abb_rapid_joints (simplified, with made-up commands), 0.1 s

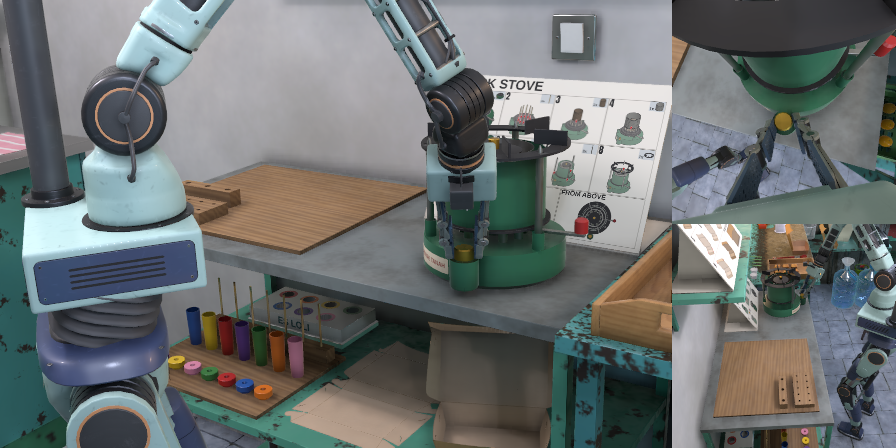R joints 6 36 -16 116 62 44 -134, 504 -21 946, 22 43 -88, 90 -44 1, 30. Torso joints 426. Base. Camera -42 -1182 1408, 27 91 -31, 95 -30 -5
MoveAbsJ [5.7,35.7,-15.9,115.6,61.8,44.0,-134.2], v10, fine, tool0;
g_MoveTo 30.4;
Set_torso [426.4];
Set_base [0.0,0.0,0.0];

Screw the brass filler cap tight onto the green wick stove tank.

MoveAbsJ [4.2,31.5,-14.2,123.5,73.8,33.6,-128.1], v400, fine, tool0;
g_MoveTo 27.8;
Set_base [0.0,0.1,0.0];
